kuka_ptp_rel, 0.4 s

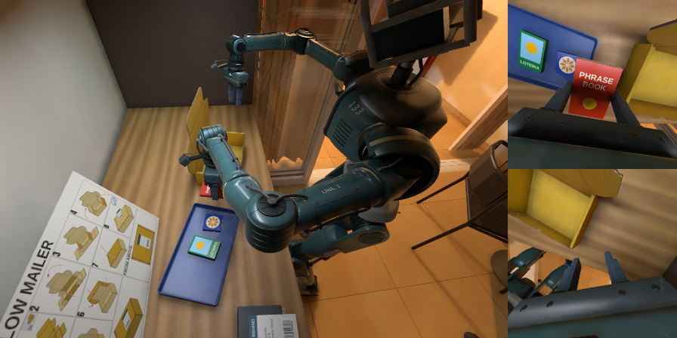R joints 92 52 -88 91 102 -87 -7, 499 -246 186, -2 21 -98, 71 -68 -16, 44. L joints 93 38 -100 98 92 -82 63, 474 162 120, -1 0 -100, 7 -100 0, 69. Torso joints 406. Base. Camera 324 624 743, 5 -67 -74, -99 -15 6

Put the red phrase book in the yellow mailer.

R: PTP_REL {A1 0.19, A2 0.02, A3 0.09, A4 -0.05, A5 0.14, A6 -0.23, A7 -0.01}
L: PTP_REL {A1 -0.72, A2 -16.25, A3 1.10, A4 -11.52, A5 1.10, A6 -0.65, A7 5.98}
L: GRIP(63.6)
SET_torso({t1 -2.1})
